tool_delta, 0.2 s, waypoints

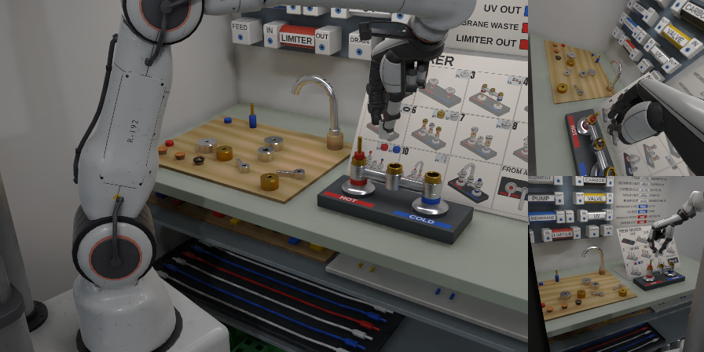R 212 396 1053, -4 100 7, -12 -8 99, 8, tips 20 53 177, 34 84 179, 9 82 177, -14 61 80, -31 60 72. Base. Camera 587, -2 43 90, 100 4 0

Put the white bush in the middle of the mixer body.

R486475511501500500492t503514496i498490497m500495498r500500500l501499500 B500500500
